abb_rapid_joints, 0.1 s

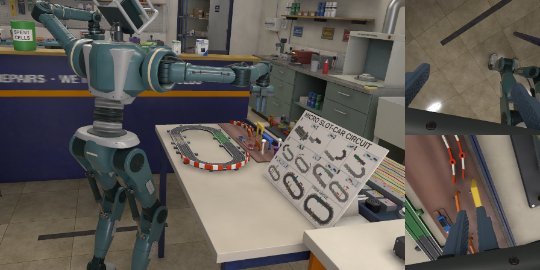R joints 89 62 -88 66 -91 91 -30, 515 -490 145, 0 0 -100, 57 -82 0, 13. L joints 13 129 -9 108 128 -85 8, 326 445 320, 0 0 -100, 0 -100 0, 110. Torso joints 431. Base. Camera -1141 -1062 581, 83 45 -33, 49 -87 6
T_ROB_R: MoveAbsJ [89.1,61.9,-88.0,66.4,-90.9,90.8,-30.1], vmax, fine, tool0;
T_ROB_R: g_MoveTo 12.7;
T_ROB_L: MoveAbsJ [12.7,128.8,-8.9,107.5,128.0,-84.9,8.3], vmax, fine, tool0;
T_ROB_L: g_MoveTo 110.0;
Set_torso [431.4];
Set_base [0.0,0.0,0.0];

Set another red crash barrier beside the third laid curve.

T_ROB_R: MoveAbsJ [89.1,62.1,-88.0,66.6,-90.9,90.8,-29.9], vmax, fine, tool0;
T_ROB_L: MoveAbsJ [12.9,128.8,-8.9,107.6,127.9,-84.9,8.3], vmax, fine, tool0;
Set_base [-0.5,-0.9,0.6];
